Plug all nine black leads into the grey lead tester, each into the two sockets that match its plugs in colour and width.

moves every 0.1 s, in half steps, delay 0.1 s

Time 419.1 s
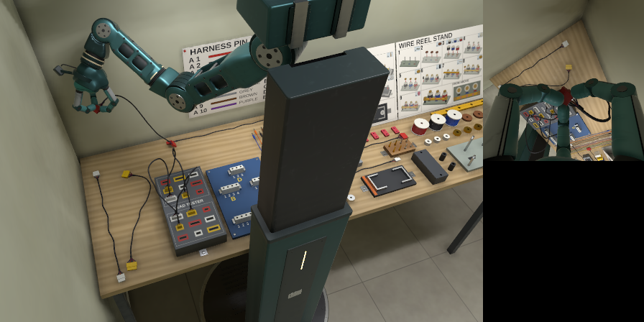C548 R390712486489599494561512579017t500491629i518510636m482510636e459688478

R542538404493464505500
R542548406498470502500t500500499
R541556408504474501500
R543560412508476499500
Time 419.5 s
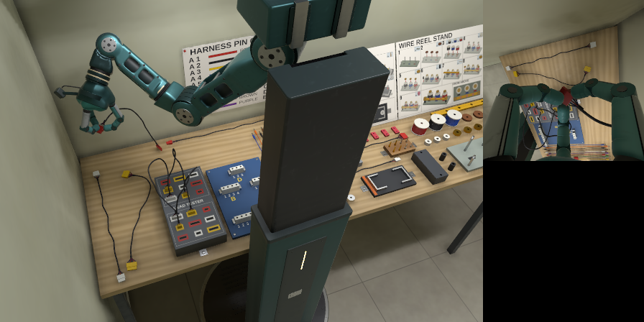C548 R397717466487598486536518591017t500491630i518510636m482510636e464696470

R546562415516478499500
R548562417522478500500t500500501
R550564418529474499500
R552564418535470498500
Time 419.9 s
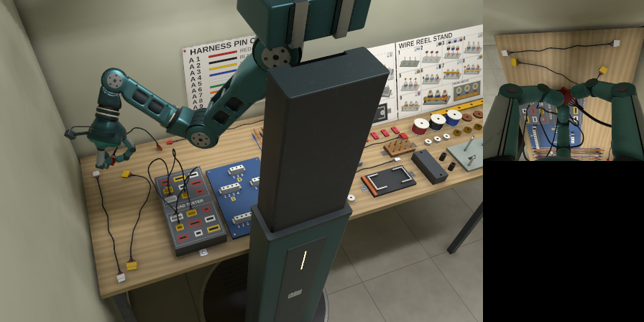C548 R407731447489599496520506598017t500491629i518510636m482510636e474705457

R554564418539468499500
R557562421541466497500t500500499
R562562426542468493500
R570560431540474493500
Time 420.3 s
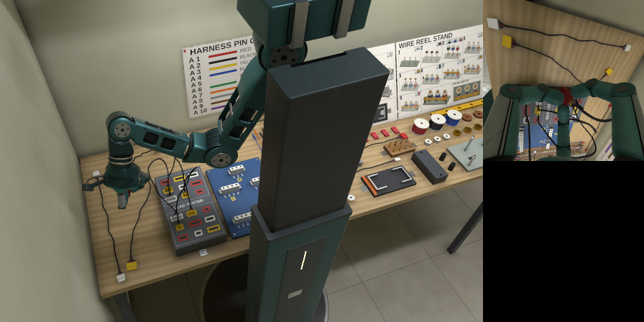C548 R418745430488597522496477597017t500491630i518510636m482510636e484710445

R575558436533480496500
R580554441525484498500t500500501
R587552459514490499500
R591552480507492497500
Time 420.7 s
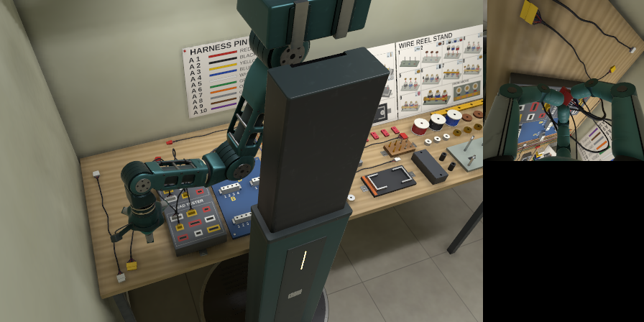C548 R434757417486588545479453586017t500491629i518510636m482510636e495713438

R587554514499492496500
R577556536495494493500t500500499
R548548529491494496500
R517536507488494500500
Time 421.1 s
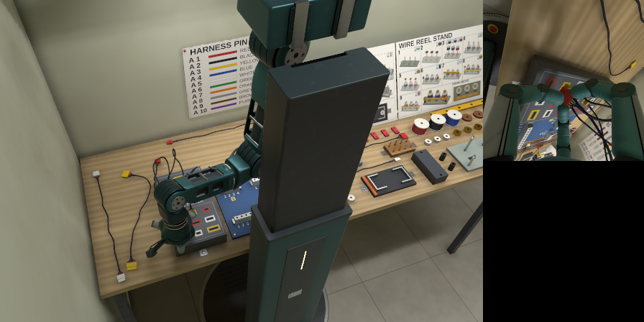C548 R453769418486588546473452584017t500491630i518510636m482510636e509717445

R501520496492496501500
Rt500500501
hold
hold
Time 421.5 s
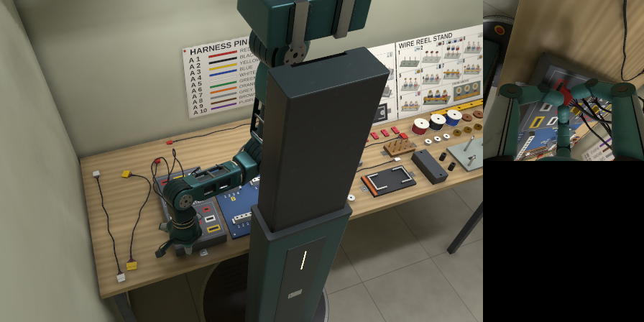C548 R455774418485590540470457585017t500491629i518510636m482510636e513717447

hold
Rt500500499
hold
R500500500
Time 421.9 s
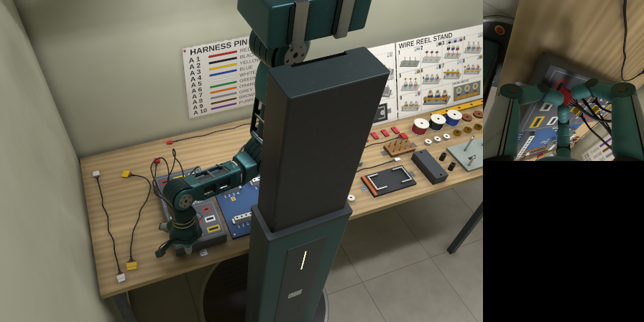C548 R455774418485590540470457585017t500491630i518510636m482510636e513717447

hold
Rt500500501
hold
hold
hold
Rt500500499
hold
hold
hold
Rt500500501
hold
hold
hold
Rt500500499
hold
hold
hold
Rt500500501
hold
hold
hold
Rt500500499
hold
hold
hold
Rt500500501
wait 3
Rt500500499
R500502500498500500500
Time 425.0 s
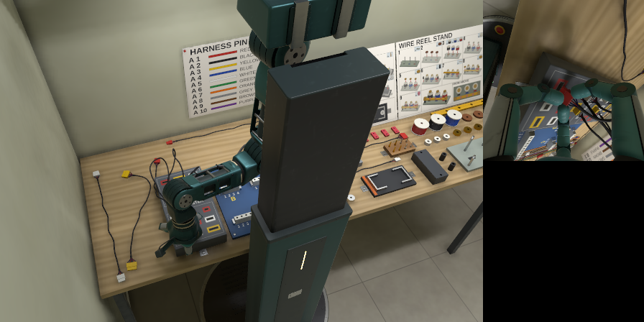C548 R455774418485590540470457585017t500491630i518510636m482510636e513717447

R498506500496500497500
R498510500497500495500
R498510498t500500501
R501508496496500499500
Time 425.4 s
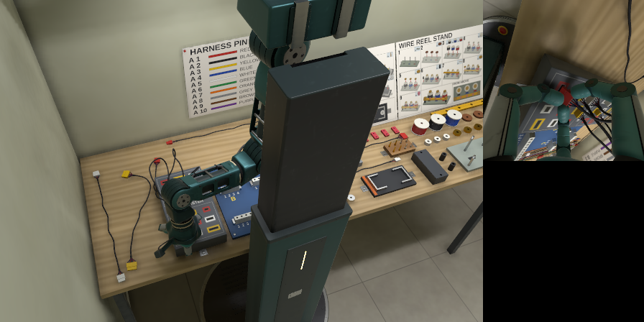C548 R455776418487591538470459586017t500491629i518510636m482510636e512717447

R501502496487500496500
R503498496479500492500
R503498496475500491500t500500499
R501498496473500491500
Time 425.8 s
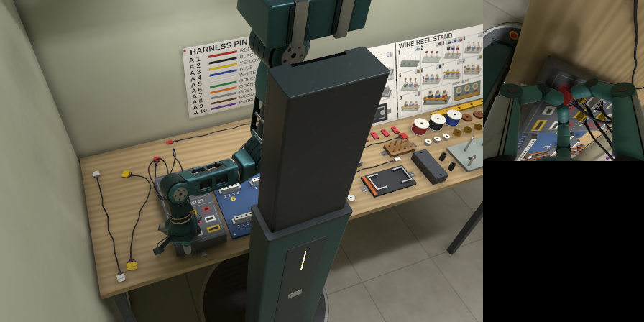C548 R455776418490595528468470590017t500491630i518510636m482510636e513717448

R501500496471500491500
R501500496475498491500
Rt500500501
hold
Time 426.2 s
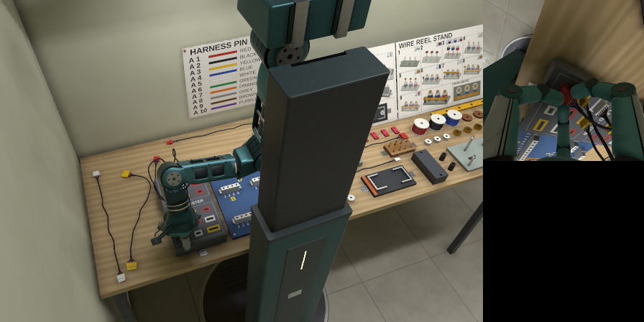C548 R455776417496599510467489594017t500491629i518510636m482510636e514717449

hold
hold
Rt500500499
hold
R501502496498500500500
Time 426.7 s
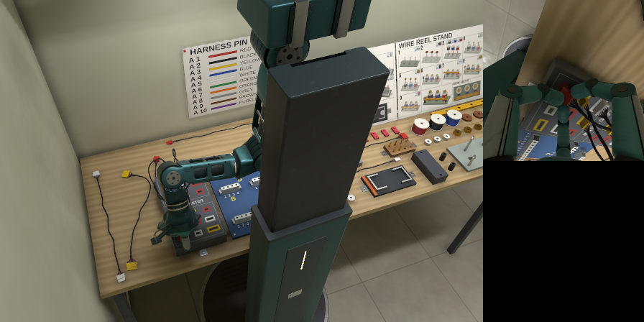C548 R455776417496599510467489594017t500491629i518510636m482510636e514717449

hold
Rt500500501
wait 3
Rt500500499
R503502496502500500500
R503500496513500504500
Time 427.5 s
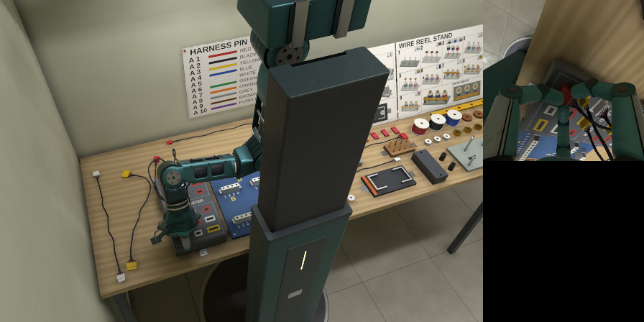C548 R455776417496599510467490594017t500491630i518510636m482511636e514717449

R503498496527500509500
R501496496532498512500t500500501
R500496498534500512500
R500496500530500512500
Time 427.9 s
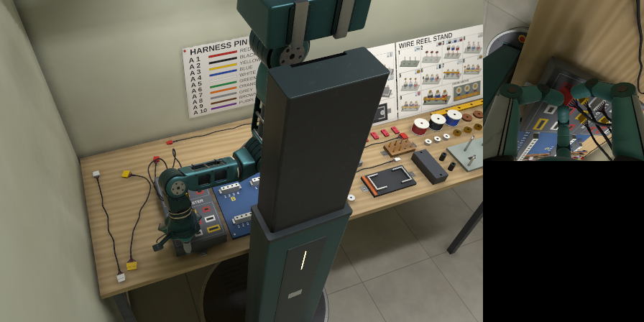C548 R455775417490596526468472590017t500491629i518510636m482510636e513717448

R500498500523500508500
R500500500513500504500t500500499
hold
hold
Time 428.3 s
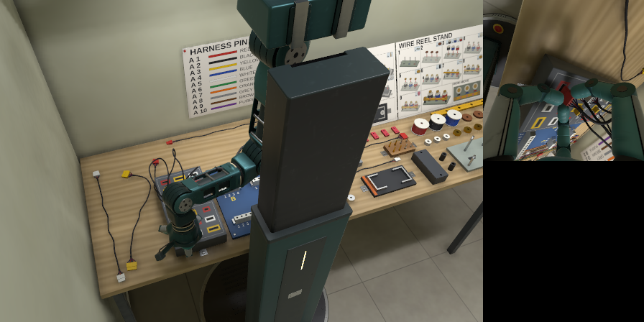C548 R455775417485589543470455584017t500491630i518510636m482510636e512717446

hold
Rt500500501
hold
hold
hold
Rt500500499
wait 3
Rt500500501
R500502500498500500500
R500506502496500497500
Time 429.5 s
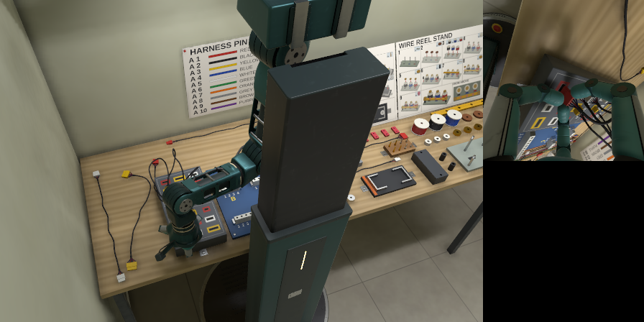C548 R455775417485589543470455584017t500491629i518510636m482510636e512717446

R500508502
R500508500t500500499
R500506498496500499500
R503504496491500496500
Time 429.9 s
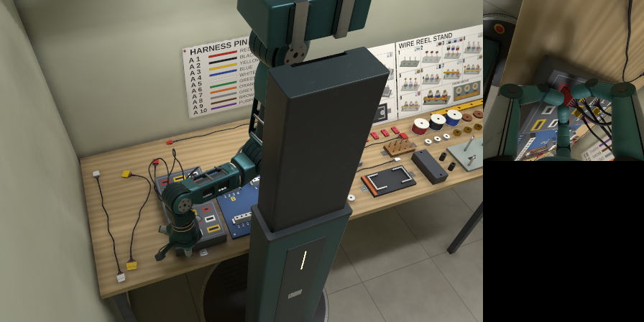C548 R455776418486590541470456585017t500491630i518510636m482511636e512717446

R503502494487500496500
R503500492483500493500
R503500492481500492500t500500501
R503500492483500493500
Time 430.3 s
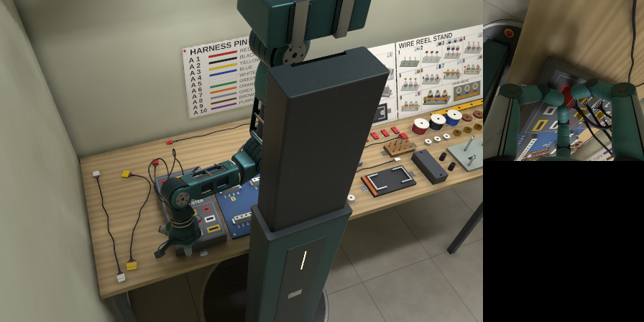C548 R455776417489594533468465588017t500491629i518510636m482510636e512717447

R503502494483500493500
R503502496485500493500
R502502498491500496500t500500499
hold
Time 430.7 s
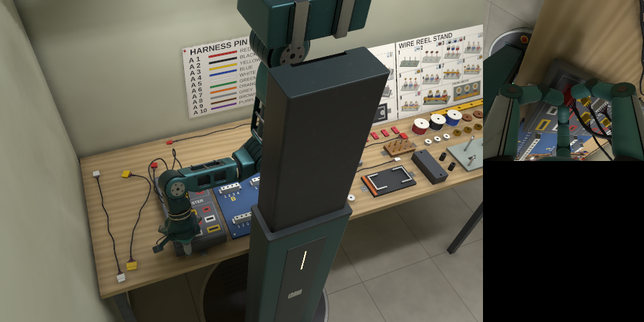C548 R455776416493598521467478592017t500491630i518510636m482510636e513717448

hold
hold
Rt500500501
hold
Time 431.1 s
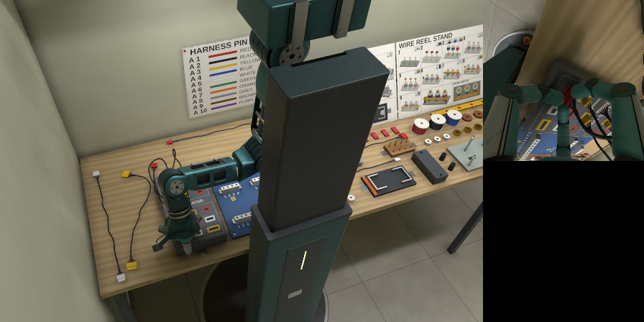C548 R456776415493598520467479592017t500491629i518510636m482510636e513717448

hold
hold
Rt500500499
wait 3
R502506498504500501500t500500501
R502510498506500501500t500502499i479488483m521488483
R502512498504500501500t500503498i478488482m522488482
R502512498502500500500
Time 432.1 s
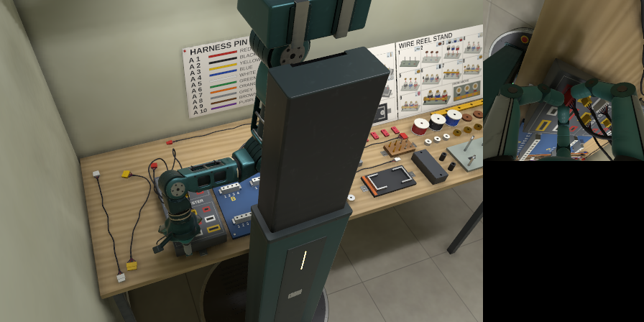C548 R456776415493597522467477592017t500492629i518510636m482511636e513717448

R502514500
R502516500t500500501
R502518500
R500518500
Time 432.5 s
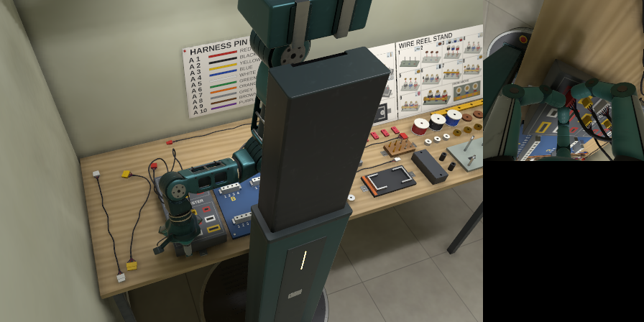C548 R456777415492597523468476591016t500494628i518510635m482511635e513717448

R500514500t500500499
R500514500t500500499
hold
hold
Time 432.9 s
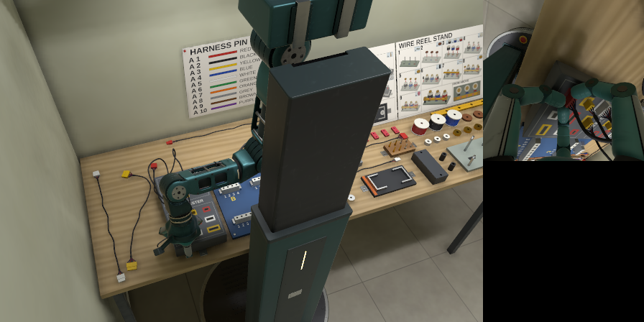C548 R456778415492597523468476591016t500494627i518510635m482511635e513717448

hold
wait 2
R498500500500500500500
hold
R498502500
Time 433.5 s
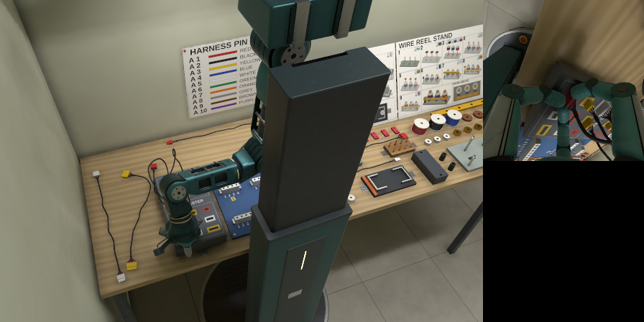C548 R456778415492597523468475591016t500494627i518510636m482511636e513717448

hold
hold
R500500500
hold
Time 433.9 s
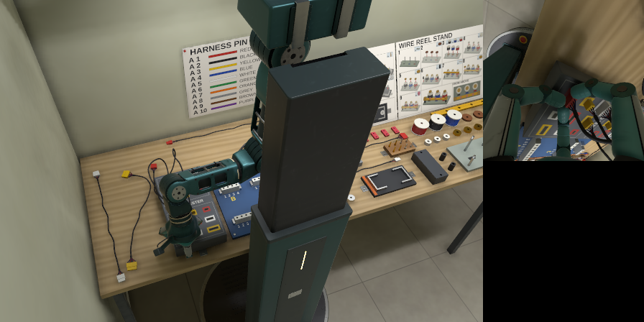C548 R456778415492597523468475591016t500494627i518510636m482511636e513717448

hold
hold
R500506502498500500500t500499501i480488483m521488483
R500510502494500497500t500493504i487493490m513492490
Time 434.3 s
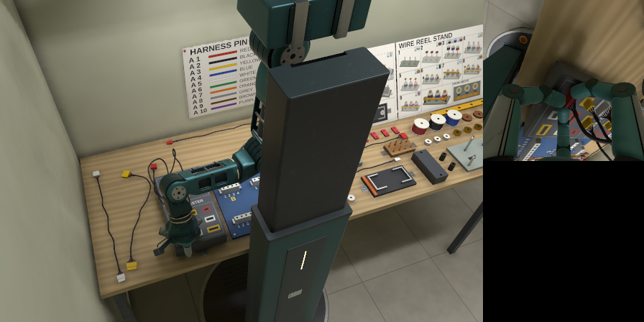C548 R456778415492597523468476591016t500494627i518510636m482511636e513717448

R500510502492500497500t500484508i499499498m502499498
R500510502491500496500t500482507i505503501m496503501
R499508504489500494500t500486506i506503502m495503502
R502506502489500494500t500486507i506503502m494503502
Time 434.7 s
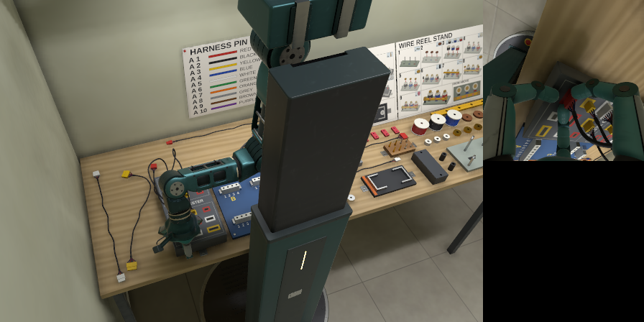C548 R455779415494598517467482593026t500482631i520511635m480512635e513717448

Rt500487507
Rt500487507i502501501
R502508498t500488507
Rt500489507
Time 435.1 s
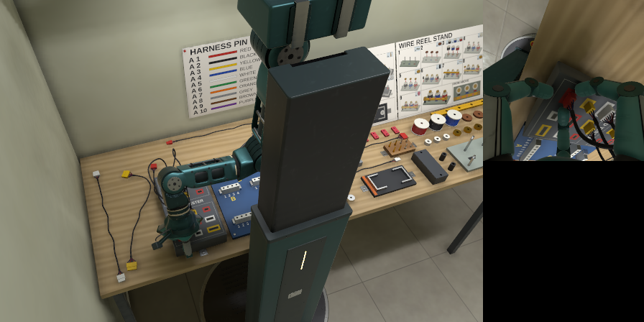C548 R455778415496599512467487594037t500474633i524514636m476514636e513717449

R502504500504500501500t500490507m501500500
R502480500513500504500t500493506i499500500
R503456496521500506500t500501502i496498498m504498498
R504454489515500505500t500510496i492496496m507496496
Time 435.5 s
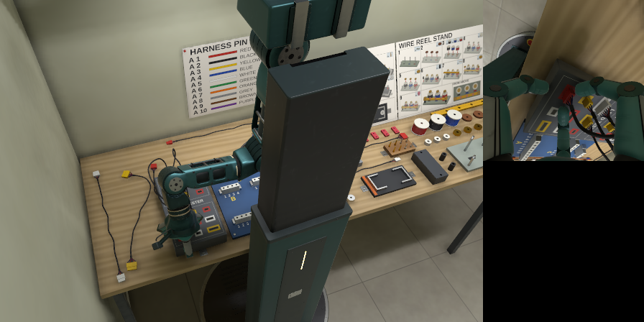C548 R456775416494598518468481593042t500468639i524514636m476514636e514717449

R505468483t500515492i487493492m513493492
R509476473t500500499i503502502m498501502
R513472464t500495502
R516470458
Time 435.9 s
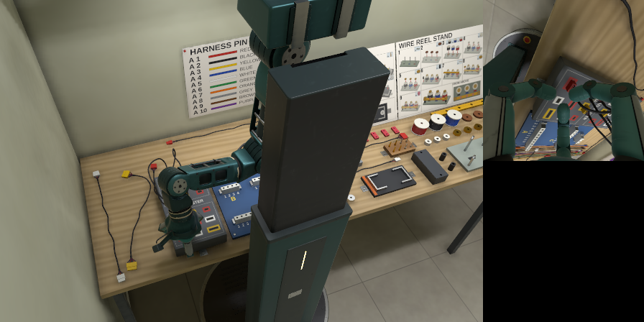C548 R457768411492597522468476592026t500477634i518510634m482510634e512717447

R513472460
R509484475m498501500
R503496492500500500500
R500500500
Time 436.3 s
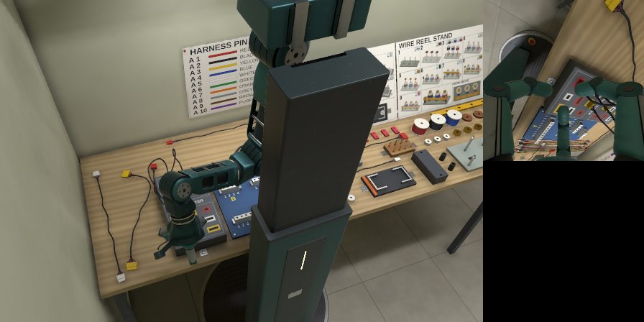C548 R460763404492597523468476592037t500473636i523513636m477513636e510717445

hold
R500500500
hold
R493490503499496504500t500501500i499500500m501499500
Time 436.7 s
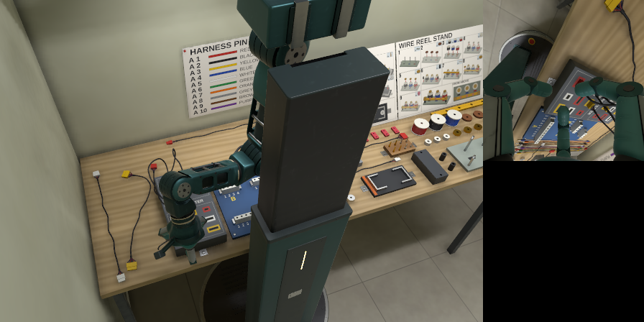C548 R460763404492597523468476592037t500473636i523513636m477513636e510717445

R479468506498490512500
R461446513496482524500
R443430522494472535500
R434432529497464540500
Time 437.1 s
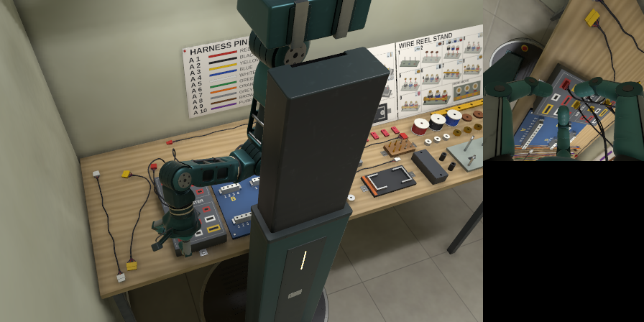C548 R453754406478596518462474589035t500474636i523513636m478513636e510717446

R429446532501458541500
R429464532505454538500
R431478530512454533500
R434490527517454530500
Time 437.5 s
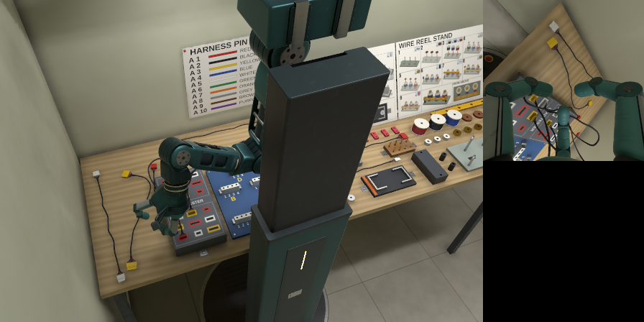C548 R437743413447585507445460573035t500474636i522513636m478513636e511717447

R436498525520454526500
R440504528520452522500
R444508528523452518500
R446510527525452517500
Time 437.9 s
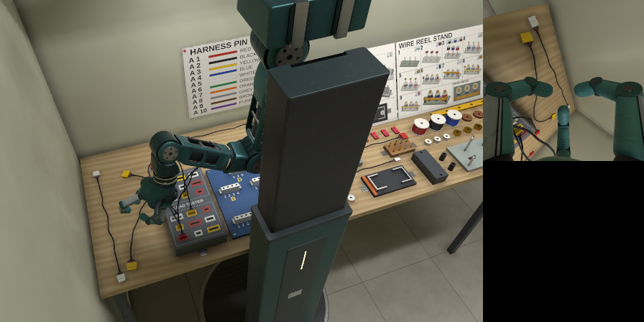C548 R423743419432573496433440543035t500474636i522513636m478513636e508717447

R446512527526450515500
R450514527528450511500
R452512530529450509500
R456512531530450505500
